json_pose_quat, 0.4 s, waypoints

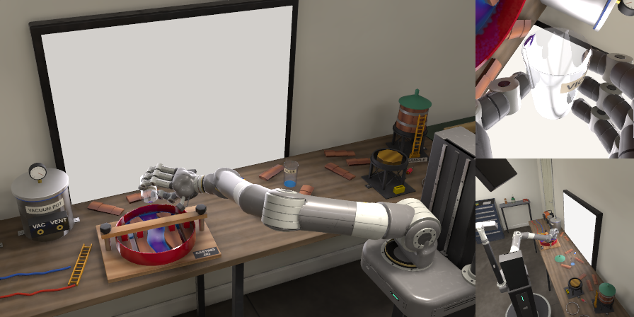R 633 -643 154, 73 -64 -25, 39 8 92, 49, tips 0 -37 176, 30 35 178, 0 35 178, -30 31 178. Base. Camera 1022 939 1226, -35 -78 -51, -91 41 1
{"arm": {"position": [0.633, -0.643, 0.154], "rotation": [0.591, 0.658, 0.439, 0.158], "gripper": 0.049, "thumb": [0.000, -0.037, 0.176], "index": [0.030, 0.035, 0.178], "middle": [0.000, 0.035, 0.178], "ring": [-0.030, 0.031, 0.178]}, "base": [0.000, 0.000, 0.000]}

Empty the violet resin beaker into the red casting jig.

{"arm": {"position": [0.627, -0.650, 0.146], "rotation": [0.547, 0.727, 0.344, 0.233], "gripper": 0.034, "thumb": [0.000, -0.027, 0.174], "index": [0.030, 0.030, 0.178], "middle": [0.000, 0.029, 0.177], "ring": [-0.030, 0.029, 0.177]}}
